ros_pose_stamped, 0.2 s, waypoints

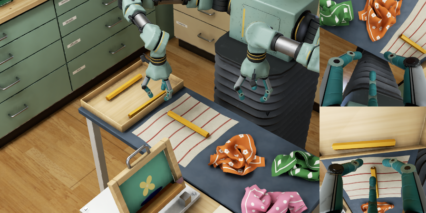R 452 -190 85, 0 0 -100, -80 60 0, 53, tips 0 -34 147, 30 17 147, -30 17 147. L 353 152 200, 0 0 -100, 86 -50 -1, 60, tips 0 38 147, 33 -19 147, -32 -19 147. Base. Camera 1498 855 1324, -53 -53 -66, -68 73 -5
right_pose: {position: {x: 0.4525, y: -0.1904, z: 0.0846}, orientation: {x: -0.448, y: 0.894, z: -0.001, w: 0.000}}
right_gripper: {position: 0.0526}
right_thumb: {thumb_x: 0.0000, thumb_y: -0.0343, thumb_z: 0.1469}
right_index: {index_x: 0.0297, index_y: 0.0172, index_z: 0.1466}
right_middle: {middle_x: -0.0297, middle_y: 0.0171, middle_z: 0.1466}
left_pose: {position: {x: 0.3532, y: 0.1520, z: 0.2003}, orientation: {x: -0.867, y: -0.498, z: 0.000, w: 0.003}}
left_gripper: {position: 0.0596}
left_thumb: {thumb_x: 0.0000, thumb_y: 0.0381, thumb_z: 0.1468}
left_index: {index_x: 0.0325, index_y: -0.0189, index_z: 0.1469}
left_middle: {middle_x: -0.0325, middle_y: -0.0191, middle_z: 0.1469}
base: {forward: 0.0000, left: 0.0000, turn_left: 0.000}

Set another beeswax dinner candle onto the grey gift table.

right_pose: {position: {x: 0.4543, y: -0.2326, z: 0.0843}, orientation: {x: -0.356, y: 0.934, z: -0.001, w: 0.000}}
right_gripper: {position: 0.0529}
right_thumb: {thumb_x: 0.0000, thumb_y: -0.0343, thumb_z: 0.1470}
right_index: {index_x: 0.0301, index_y: 0.0176, index_z: 0.1463}
right_middle: {middle_x: -0.0299, middle_y: 0.0172, middle_z: 0.1467}
left_gripper: {position: 0.0602}
left_thumb: {thumb_x: 0.0000, thumb_y: 0.0380, thumb_z: 0.1474}
left_index: {index_x: 0.0328, index_y: -0.0191, index_z: 0.1469}
left_middle: {middle_x: -0.0328, middle_y: -0.0192, middle_z: 0.1469}
base: {forward: 0.0000, left: -0.0001, turn_left: 0.000}
